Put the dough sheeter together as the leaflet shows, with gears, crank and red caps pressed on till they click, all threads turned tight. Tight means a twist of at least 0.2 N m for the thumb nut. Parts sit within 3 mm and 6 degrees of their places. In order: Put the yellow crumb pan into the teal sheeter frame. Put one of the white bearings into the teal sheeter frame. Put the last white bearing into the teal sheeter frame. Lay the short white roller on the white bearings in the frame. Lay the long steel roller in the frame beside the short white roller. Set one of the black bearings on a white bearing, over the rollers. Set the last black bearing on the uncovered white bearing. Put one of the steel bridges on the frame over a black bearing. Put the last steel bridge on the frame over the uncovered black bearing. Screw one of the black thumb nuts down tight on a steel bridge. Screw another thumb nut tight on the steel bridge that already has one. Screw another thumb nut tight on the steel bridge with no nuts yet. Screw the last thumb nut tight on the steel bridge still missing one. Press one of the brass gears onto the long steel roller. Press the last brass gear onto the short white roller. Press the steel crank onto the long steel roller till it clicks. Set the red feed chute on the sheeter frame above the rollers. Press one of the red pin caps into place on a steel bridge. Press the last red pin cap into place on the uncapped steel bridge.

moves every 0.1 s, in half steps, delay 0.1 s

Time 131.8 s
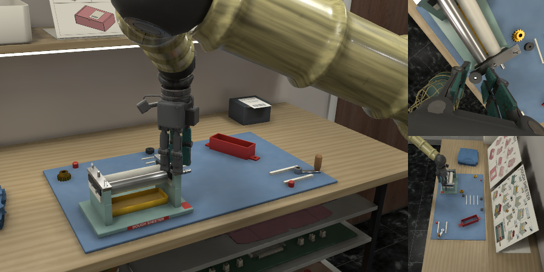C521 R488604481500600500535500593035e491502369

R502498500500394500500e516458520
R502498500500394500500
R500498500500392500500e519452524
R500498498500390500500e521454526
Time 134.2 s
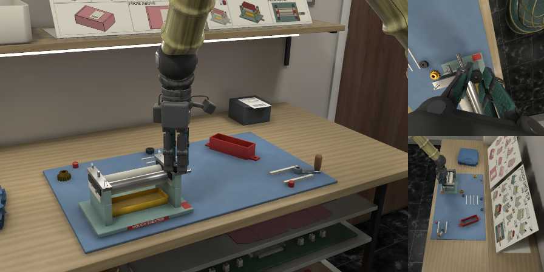C521 R488604481500600499482499402023e517458404

R500498502502614498500e446562427
R500498502502616498500e446568427
R500498500502614498500e451568433
R500498500502614500500
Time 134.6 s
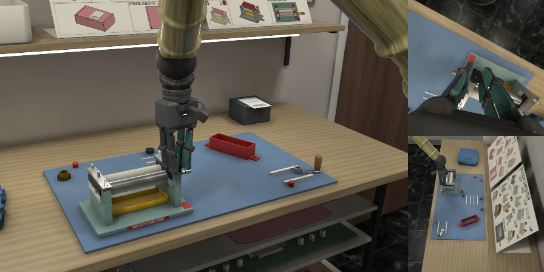C521 R488604481500600499415499447023e506470390

R500498500502614500500e462566446
R500498500502614498500
R500498500502614498500e467564455
R500498500502614498500
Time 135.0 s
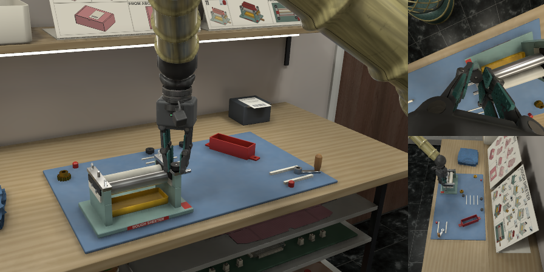C521 R488604481499600499404500527023e499483380

R500498500502612498500e474558465
R500498500502610498500
R500498500502608500500e481550474
R500498500500608500500e481550476
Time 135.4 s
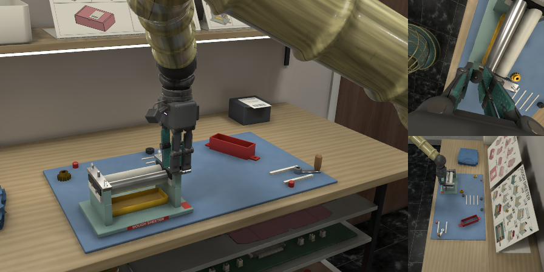C521 R488604481500600499454501589023e494494373

R498498500500608500500
R498498500502608500500e486544481
R498498500502608500500e486546481
R498498500500608500500e488540483
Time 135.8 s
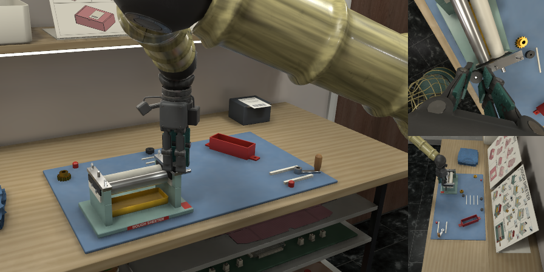C521 R488604481500600499531501595023e490503369

R500500500500482500500e502494502
hold
hold
hold
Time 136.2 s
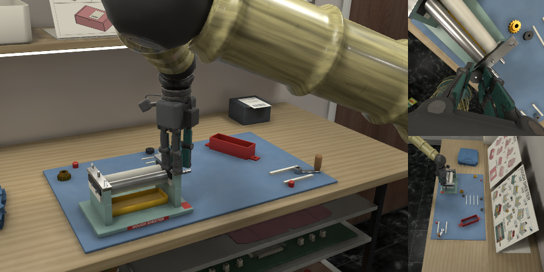C521 R488604481500600499547500588022e490505368

hold
R500500500500498500513
hold
hold
